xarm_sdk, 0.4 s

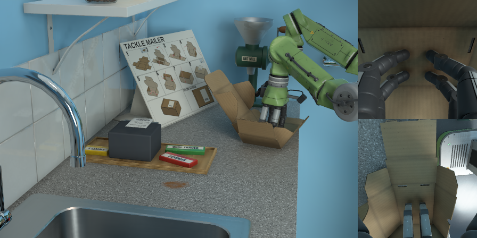R 431 -211 85, 1 7 -100, -100 8 0, 126, tips 18 -101 128, 18 102 129, -18 102 129, -18 -102 129. L 450 -75 20, 7 0 -100, 9 100 0, 22, tips 19 19 147, 18 -19 147, -18 -20 146, -18 20 146. Base. Camera 121 1423 532, 37 -88 -30, -92 -40 1
right.set_servo_cartesian([431.5, -211.2, 84.7, -179.9, 3.9, -94.5])
right.set_gripper_position(850)
right.move_thumb(18.5, -100.8, 128.0)
right.move_index(18.4, 101.8, 128.9)
right.move_middle(-18.4, 101.6, 129.0)
right.move_ring(-18.4, -102.4, 129.1)
left.set_servo_cartesian([450.4, -74.9, 19.6, 179.8, 3.7, 175.1])
left.set_gripper_position(150)
left.move_thumb(18.5, 19.3, 147.5)
left.move_index(18.4, -19.1, 147.0)
left.move_middle(-18.4, -19.9, 146.4)
left.move_ring(-18.4, 20.0, 146.2)
base.move(0.0, 0.0, 0.0)

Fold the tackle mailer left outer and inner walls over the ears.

right.set_servo_cartesian([425.2, -196.5, 64.5, -170.9, 7.1, -92.5])
right.move_thumb(18.5, -100.7, 126.7)
right.move_index(18.4, 102.0, 128.9)
right.move_middle(-18.4, 102.0, 128.6)
right.move_ring(-18.4, -102.8, 128.8)
left.set_servo_cartesian([450.0, -73.9, 8.7, 179.8, 3.9, 175.3])
left.set_gripper_position(199)
left.move_thumb(18.5, 20.3, 147.5)
left.move_index(18.4, -25.1, 149.0)
left.move_middle(-18.4, -20.2, 146.5)
left.move_ring(-18.4, 20.1, 146.2)
